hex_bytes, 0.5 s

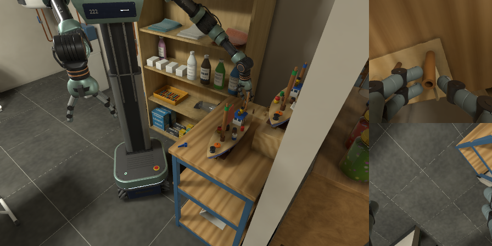R -319 435 598, 0 100 0, 97 0 23, 126, tips 0 -75 146, 12 74 147, -12 74 147. L 376 702 1132, 20 98 8, -51 3 86, 17, tips 0 17 146, 12 -18 147, -12 -17 147. Base. Camera 785, 0 62 79, 100 0 0

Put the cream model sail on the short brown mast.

80080080080080080000080080080080080080080080080080E807826800800800FFF8007C47F18008287F8800855802800800800
